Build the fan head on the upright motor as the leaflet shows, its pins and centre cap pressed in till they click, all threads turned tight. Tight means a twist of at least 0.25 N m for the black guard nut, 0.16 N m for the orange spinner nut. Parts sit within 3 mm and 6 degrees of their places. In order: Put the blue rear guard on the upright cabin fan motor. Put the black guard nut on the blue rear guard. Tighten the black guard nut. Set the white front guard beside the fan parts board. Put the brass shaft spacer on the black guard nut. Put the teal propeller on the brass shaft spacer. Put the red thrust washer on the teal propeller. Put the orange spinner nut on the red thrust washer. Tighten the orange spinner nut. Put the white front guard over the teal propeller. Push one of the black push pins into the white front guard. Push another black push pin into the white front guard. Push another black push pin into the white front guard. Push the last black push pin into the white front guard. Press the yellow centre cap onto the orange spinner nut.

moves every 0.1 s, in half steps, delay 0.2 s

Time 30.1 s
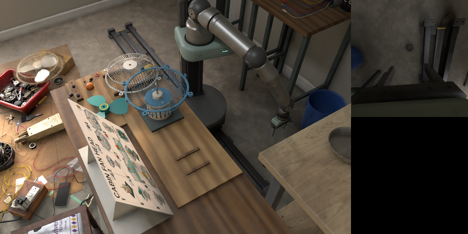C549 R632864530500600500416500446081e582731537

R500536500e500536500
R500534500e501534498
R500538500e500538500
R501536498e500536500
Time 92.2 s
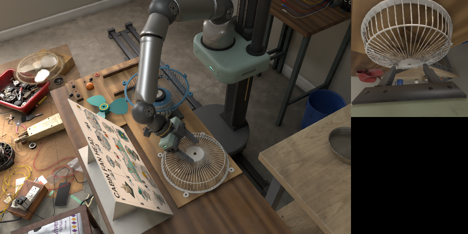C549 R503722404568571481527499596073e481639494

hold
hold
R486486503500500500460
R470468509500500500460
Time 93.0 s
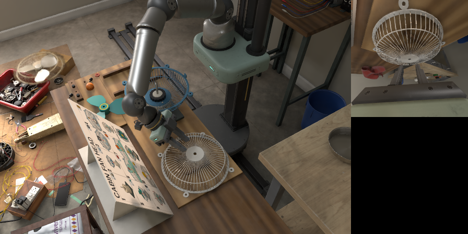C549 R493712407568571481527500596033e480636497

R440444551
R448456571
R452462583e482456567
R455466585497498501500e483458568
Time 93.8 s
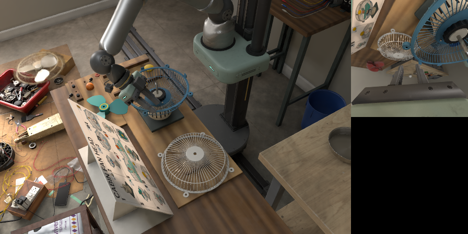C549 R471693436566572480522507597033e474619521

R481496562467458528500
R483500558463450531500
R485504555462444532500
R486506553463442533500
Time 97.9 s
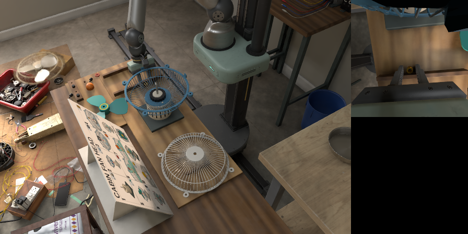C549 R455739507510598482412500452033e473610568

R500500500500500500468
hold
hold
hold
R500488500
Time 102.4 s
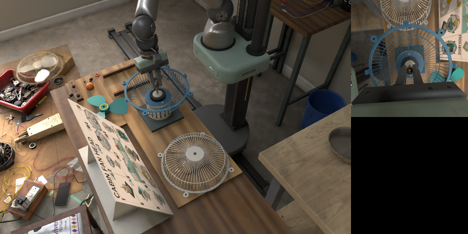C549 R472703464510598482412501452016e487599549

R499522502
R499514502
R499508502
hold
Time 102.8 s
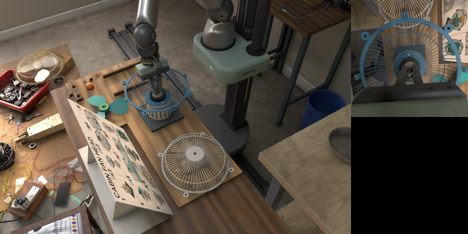C549 R472709464510598482412501452016e484601547

hold
R500500500500500500516
hold
R500500500
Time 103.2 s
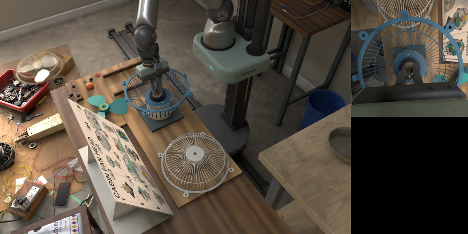C549 R472709464510598482412500452021e484601547

hold
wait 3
R498482503501500498528
R491462506
R478444512500500500500
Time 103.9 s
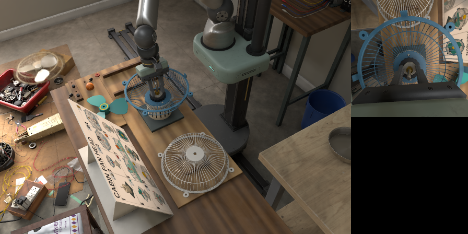C549 R471709464511598482412501452032e484601547

R462436513
R445436514
R430442511502504501500e489506517
R420458512506510502500
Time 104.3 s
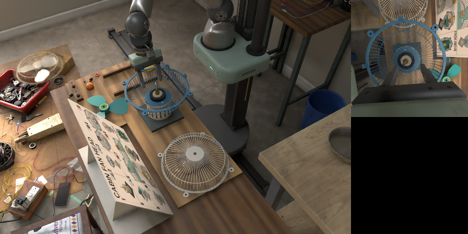C549 R463694467511598482412501452060e488598553

R413474512511516502500
R410492509517522504500
R406506507517528507500
R410520505516528508500
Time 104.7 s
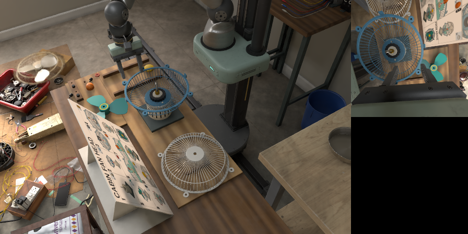C549 R447688469508599487408502460060e484601553

R416530507514524507500
R425544505511518505500
R433558503507512504500
R442572504504508505500
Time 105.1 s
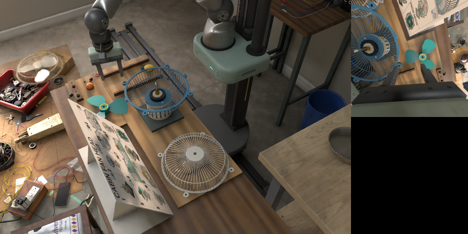C549 R426694470502600499402502480060e474610543

R450582503
R461586501e459554489
R471584500
R483574501
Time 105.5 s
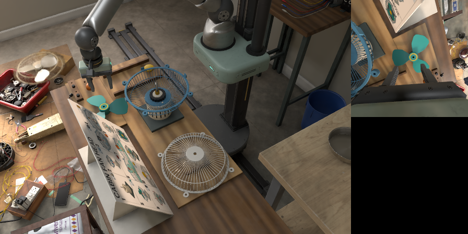C549 R415712471500600501401500484060e465621539

R491560499
R497544501500500500500
R499530502
R500514500
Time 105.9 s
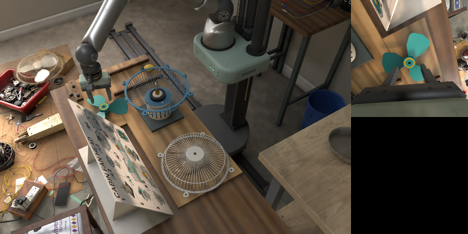C549 R412724471500600500401500483060e462627537

R500504500
hold
hold
hold
R501512503500492500500
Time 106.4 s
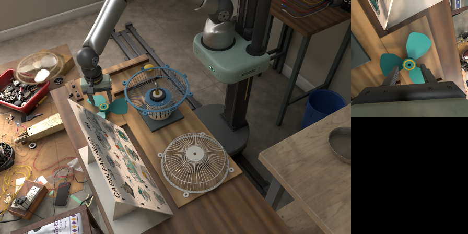C549 R412727471500600500401500483060e461629536

R502524504500486500500
R501528503498490499500
R502522501
R500518500
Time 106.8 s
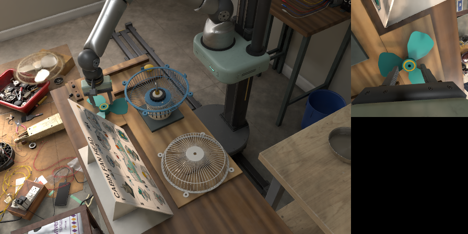C549 R412731471500600500403500477060e459631537

R500514500
hold
R500502500
hold
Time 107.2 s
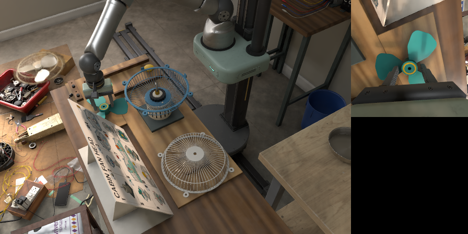C549 R412734472500600500403500477060e459633537

hold
R500500500500500500460
R500500500500500500460
R500500500500500500460
R500500500500500500490
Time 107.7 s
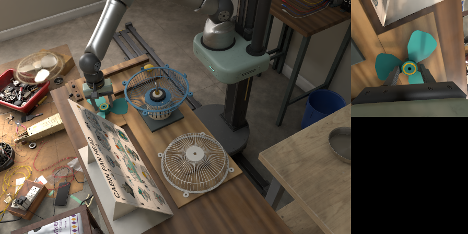C549 R412734472500600500403500477043e459633536

R499496502500500500490
R494480501500500500490
R487460501
R482436502
R474416502
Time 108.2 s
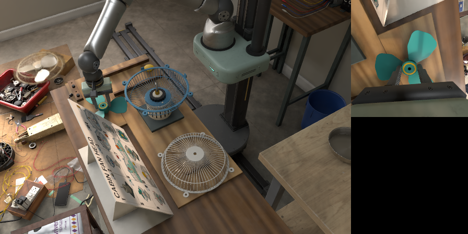C549 R412731472500600500403500477043e459632537

R472402503
R474400502e511480505
R489402502e514476504
R507406500e521468504
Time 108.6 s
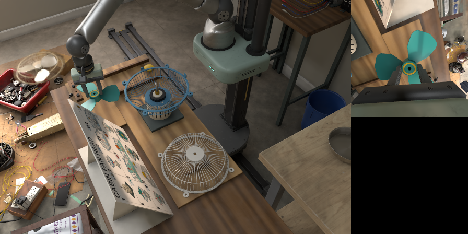C549 R405710472500600500403500477043e462626538

R529408496e532456507
R550416493e538448508
R566432491500502500500e543446512
R576448491500506500500
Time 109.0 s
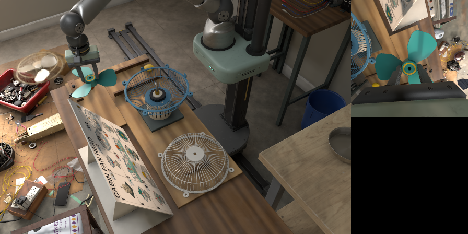C549 R410692472500600500403500477043e466620540

R588470491501510498500
R598486491501512498500
R602494488500512500500
R604496488500514500500
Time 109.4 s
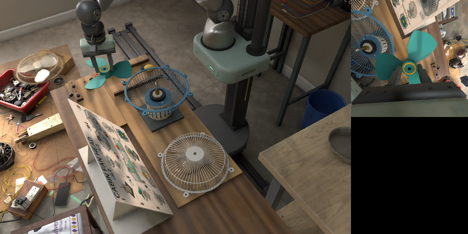C549 R430682470500600500401500483043e480605543

R604498488501514498500
R603500487499514497500
R602500488498514499500
R596500489500512500500e548474503
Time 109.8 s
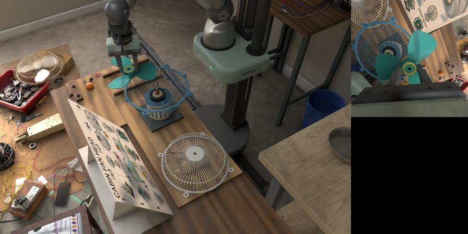C549 R450682467500600500400500493043e490598543

R574508489500508500500
R548520493501506498500
R526524498
R510522499
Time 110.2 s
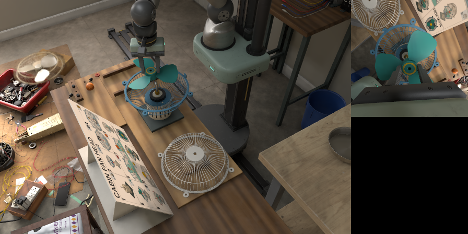C549 R470684465500600500400500501043e501592543

R500514500
hold
hold
hold
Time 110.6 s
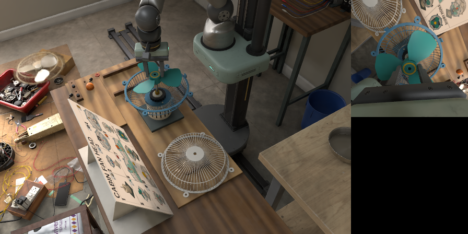C549 R471687465500600500400500502043e500593543

hold
R500506500
R501512498
R501516498
R500514500
R499508502
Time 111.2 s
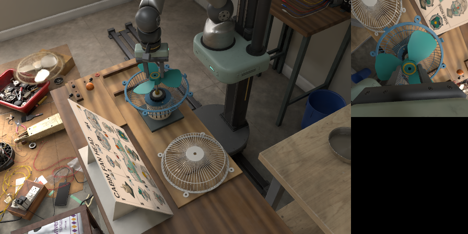C549 R471689465501600500400500502043e499593542

hold
hold
R500516500
R500534500
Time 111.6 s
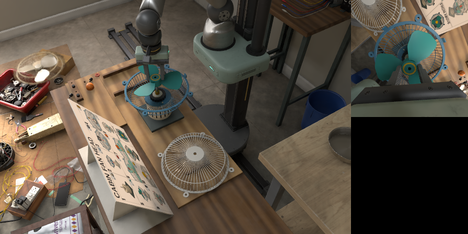C549 R471691465500600500400500501043e499593542

R500540500
R500534500
R500526500
R500518500
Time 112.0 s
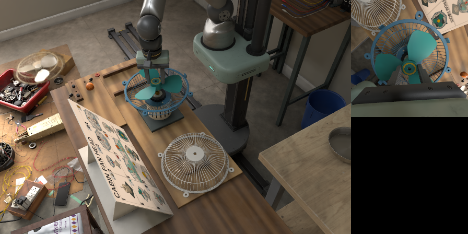C549 R471698465501600500400501502043e496595540

hold
R500502500
hold
hold
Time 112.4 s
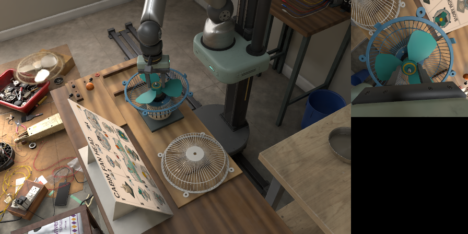C549 R471701465500600500400500502043e495596539

R500500500500500500517
hold
hold
R500498500
hold
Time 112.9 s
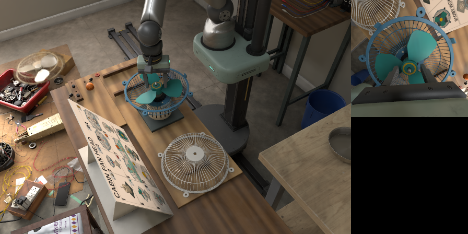C549 R471701465500600500400500502060e495596539

hold
hold
hold
R499482502
R490464508
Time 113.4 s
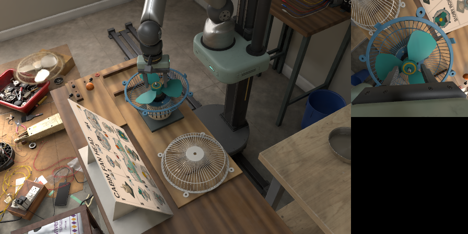C549 R471701465500600500400500502060e495596539

R471458526
R448460545
R433466557
R427474562
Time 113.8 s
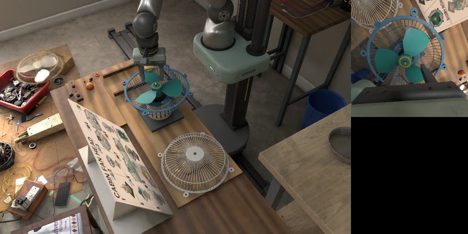C549 R466694469500600500400500502060e497594542

R426492564500498500500e486504536
R427512562500496500500
R428534561500494500500
R431546560500492500500
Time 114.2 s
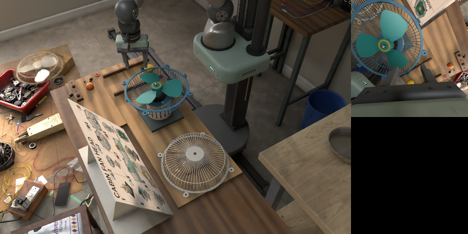C549 R451690483501600500400501500060e497593550

R431552560500490500500
R431556560501490503500
R431558560501492503500
R431558560500492500500
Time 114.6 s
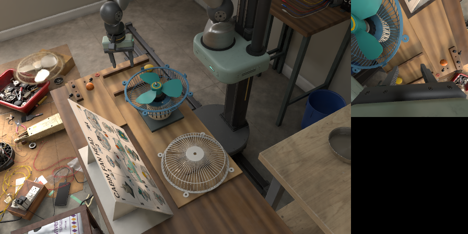C549 R433702497500600500400500493060e486599557

R431558560500490500500
R432556558499490502500
R432556558499492502500e453548531
R431556560502492501500e450552532
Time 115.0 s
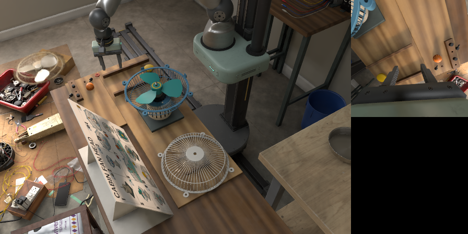C549 R418714510500600499401500486060e475608562

R432556558502492501500e455552528
R436554556500492500500
R443548549499492502500
R455538539499494502500
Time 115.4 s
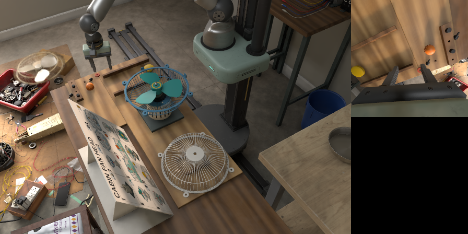C549 R403727523501600500402501480060e465620569

R467526528502496501500
R476518518
R490508508500498500500
hold
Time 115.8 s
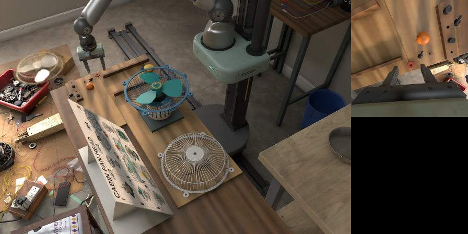C549 R395733529500600500403500476060e461626571

hold
hold
hold
hold
R501512498499500502478
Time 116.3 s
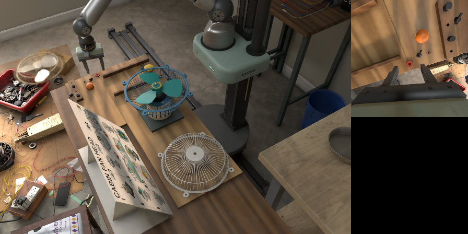C549 R395733530500600500403500476060e460627571

R501524498
R500526500502500501500
R498520499
R500516500500500500500
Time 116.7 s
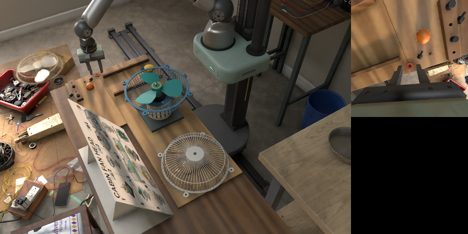C549 R395737530500600499403500476038e459628571

R499514502
hold
hold
R500500500
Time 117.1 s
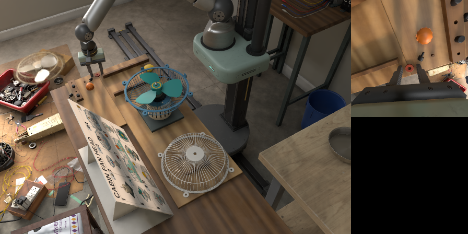C549 R395740530500600500403500476038e458630571

hold
hold
hold
R500500500500500500462
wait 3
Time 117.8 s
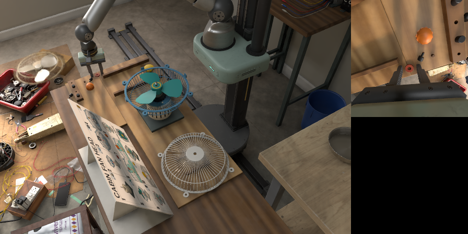C549 R395740530500600500403500476023e458630571

R501490498
R501470498
R506450494
R514434490
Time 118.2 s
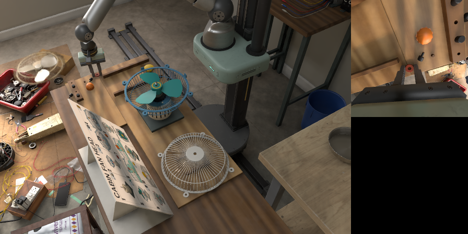C549 R395738529500600500403500476023e459629571

R527426477
R543426464
R555432453
R560438446e539452485
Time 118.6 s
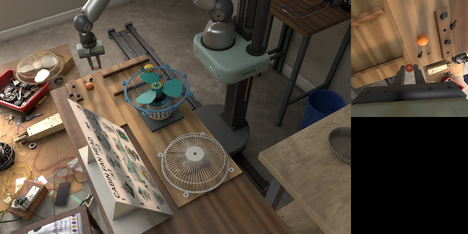C549 R399724526499600500403499476023e466618569

R564446444
R567452443
R569456440
R571462437
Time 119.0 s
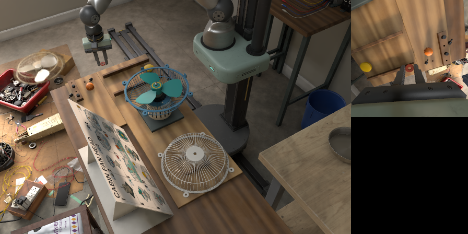C549 R411712516499600500403499476023e473610567

R574468436
R575472434
R575474434
R575474434
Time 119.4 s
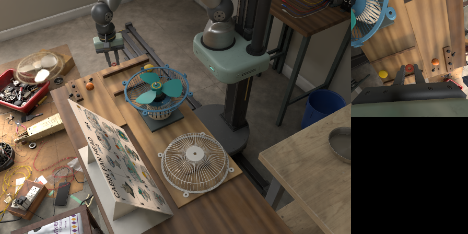C549 R427703502499600500403499476023e482602560

R575474434e530482477
R577474436e528486476
R574474436e529486474
R575472434e528488473
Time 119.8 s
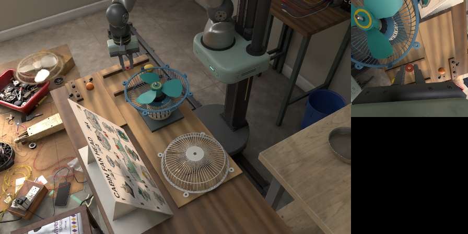C549 R446697486499600500403499476023e491596553

R574474436e523490472
R574474436e522492471
R563484446e514496476
R542502463
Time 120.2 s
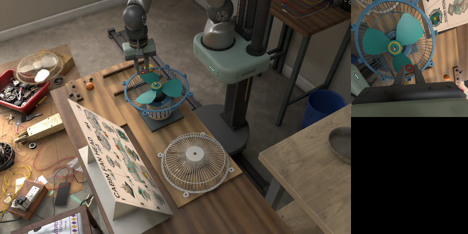C549 R460692474499600500403499476023e496594548

R522514478
R511520491
R504518498
R500510500
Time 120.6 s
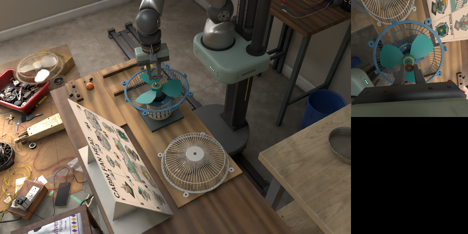C549 R471692465499600500403499476023e497594543

hold
hold
hold
hold
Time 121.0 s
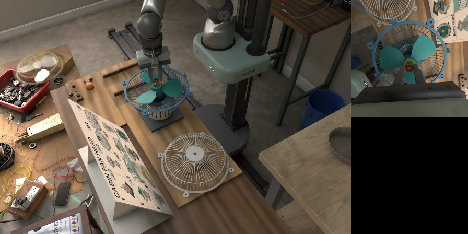C549 R471694465500600500403500476023e496595542

R499506502
R499512502
R499514502
R500512500
R500510500
hold
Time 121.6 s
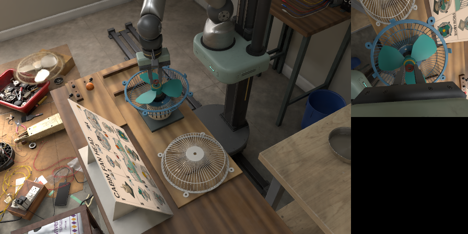C549 R471695465500600500403500476023e496595542

hold
hold
R500504500
R499510502
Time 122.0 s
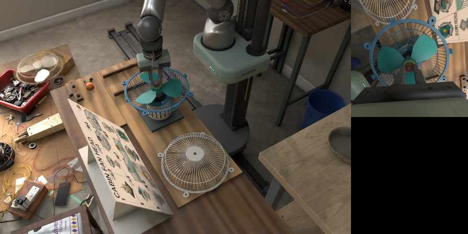C549 R471697465500600500403500476023e495596542

R499514502
R499512502
hold
hold
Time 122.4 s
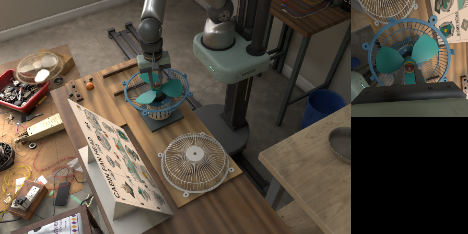C549 R471699465500600500403500476023e494596541

R499500502500500500515
hold
hold
hold
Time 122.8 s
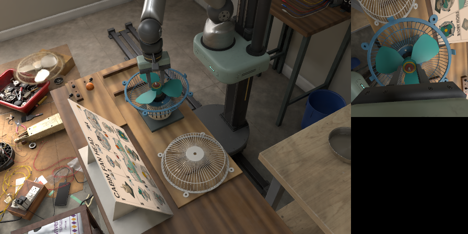C549 R471699465500600500403500476038e494596541

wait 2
R497482501500500500512
R491464503
R470458516
R447460529
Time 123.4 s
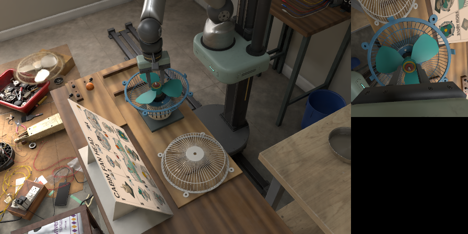C549 R470696465500600500403500476050e496595542

R428464539
R421472543500496500500
R418492544500490500500
R421512543500486500500e460520524
